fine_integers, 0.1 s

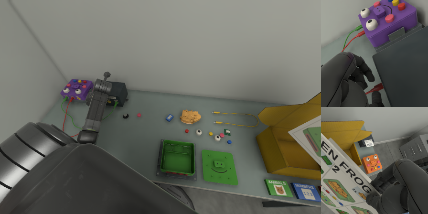R 318 -406 571, -19 11 -97, 84 -49 -23, 0, tips 16 40 124, 22 53 125, 5 51 124, -12 48 122, -27 51 108. L 312 610 51, 18 7 -98, 39 -92 0, 9, tips 18 -30 106, 18 -64 108, 7 -44 74, -10 -41 64, -21 -39 59. Base. Head 30 52. Camera 56 37 664, 53 31 -79, 50 -87 0
31846,-40582,57149,-25493,-14623,1667,0,1615,4041,12394,2175,5322,12522,529,5085,12374,-1223,4796,12156,-2745,5090,10841,31218,60967,5117,-30269,-6211,-2936,911,1756,-2966,10609,1759,-6402,10778,663,-4354,7355,-1006,-4102,6442,-2128,-3871,5937,0,0,0,5240,9066

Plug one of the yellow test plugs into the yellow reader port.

31843,-40583,57211,-25495,-14620,1664,0,1419,7038,10863,1902,3264,11450,506,4129,11821,-1140,4372,11938,-2753,5093,10840,31449,57773,7318,-30515,-5141,-3030,1066,1745,-2909,10637,1759,-6505,10771,661,-4363,7382,-1007,-4109,6572,-2068,-3882,5992,-1,-2,1,5251,9067
